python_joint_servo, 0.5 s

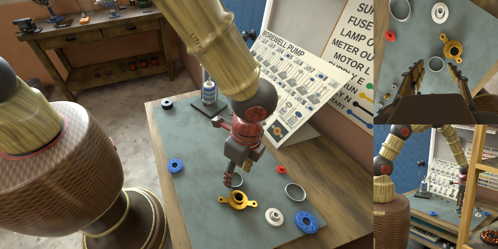R joints 44 27 33 85 1 35 36, 461 -411 61, 1 0 -100, -99 -17 -1, 67. Torso joints 299. Base. Camera 218 -561 555, 36 59 -72, 81 -58 -8
arm.servo_j([0.765, 0.470, 0.581, 1.476, 0.009, 0.603, 0.625])
arm.gripper.move(0.067)
torso.move(0.299)
base.move(0.000, 0.000, 0.000)

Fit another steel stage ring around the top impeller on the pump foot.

arm.servo_j([0.766, 0.502, 0.554, 1.491, 0.009, 0.582, 0.624])
